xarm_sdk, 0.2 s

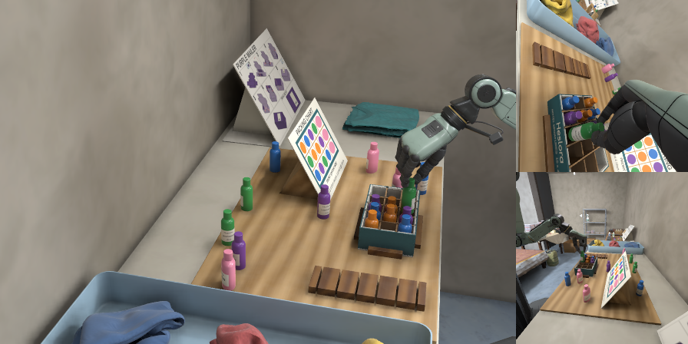R 437 -204 163, 8 -30 -95, 99 9 5, 6, tips 19 37 149, 21 70 150, 8 54 76, -14 51 68. Base. Camera 1314 936 908, -35 -82 -46, -92 39 0
arm.set_servo_cartesian([437.2, -203.6, 162.6, 176.7, 17.8, 94.0])
arm.set_gripper_position(46)
arm.move_thumb(19.4, 36.9, 148.5)
arm.move_index(21.4, 70.5, 150.2)
arm.move_middle(8.3, 53.8, 76.2)
arm.move_ring(-13.6, 50.6, 67.7)
base.move(0.0, 0.0, 0.0)

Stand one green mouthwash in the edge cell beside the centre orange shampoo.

arm.set_servo_cartesian([436.4, -202.5, 130.6, 176.5, 17.8, 94.0])
arm.set_gripper_position(0)
arm.move_thumb(20.3, 50.2, 144.5)
arm.move_index(23.4, 58.5, 146.1)
arm.move_middle(8.3, 53.8, 76.0)
arm.move_ring(-13.5, 50.6, 67.6)
